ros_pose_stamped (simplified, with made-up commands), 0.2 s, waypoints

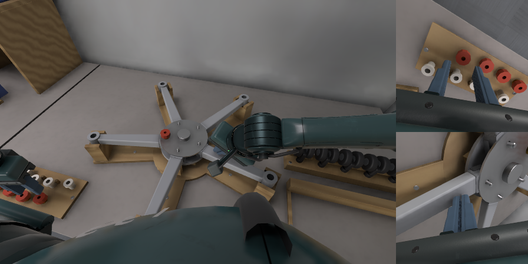R 412 41 102, 37 37 -85, 17 88 45, 2. L 183 486 79, 1 1 -100, -27 96 0, 37. Base. Head 15 49. Camera 102 20 528, 63 17 -75, 26 -97 0
right_pose: {position: {x: 0.4125, y: 0.0410, z: 0.1022}, orientation: {x: 0.127, y: 0.954, z: 0.215, w: 0.167}}
right_gripper: {position: 0.0018}
left_pose: {position: {x: 0.1833, y: 0.4855, z: 0.0792}, orientation: {x: -0.139, y: 0.990, z: 0.002, w: 0.004}}
left_gripper: {position: 0.0368}
base: {forward: 0.0000, left: 0.0000, turn_left: 0.000}
head: {pan: 0.261, tilt: 0.857}

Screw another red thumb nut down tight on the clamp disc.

right_pose: {position: {x: 0.4128, y: 0.0400, z: 0.0863}, orientation: {x: 0.131, y: 0.956, z: 0.207, w: 0.160}}
right_gripper: {position: 0.0065}
left_pose: {position: {x: 0.1836, y: 0.4858, z: 0.0646}, orientation: {x: -0.142, y: 0.990, z: 0.000, w: 0.002}}
base: {forward: 0.0000, left: 0.0001, turn_left: 0.000}
